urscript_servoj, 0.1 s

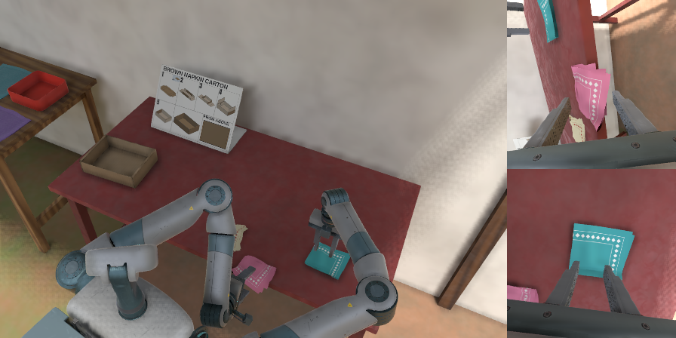R joints 102 39 -98 89 -81 90 -136, 664 -248 880, -1 0 -100, 10 -100 0, 45. L joints 108 -22 -117 130 62 -108 73, 442 -81 824, 83 11 -55, -54 -8 -84, 78. Torso joints 549. Base. Camera -229 -520 2158, 60 38 -70, 56 -83 2
servoj([1.7816, 0.6726, -1.7108, 1.5486, -1.4056, 1.5708, -2.3741]) # right
rq_move(165) # right
servoj([1.8809, -0.3890, -2.0504, 2.2661, 1.0785, -1.8789, 1.2686]) # left
rq_move(100) # left
set_torso([0.549])
set_base([0.000, 0.000, 0.0000])

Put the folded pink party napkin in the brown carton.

servoj([1.8703, -0.3722, -2.0869, 2.2459, 1.0397, -1.8510, 1.2482]) # left
rq_move(98) # left
set_base([0.000, 0.000, -0.0001])
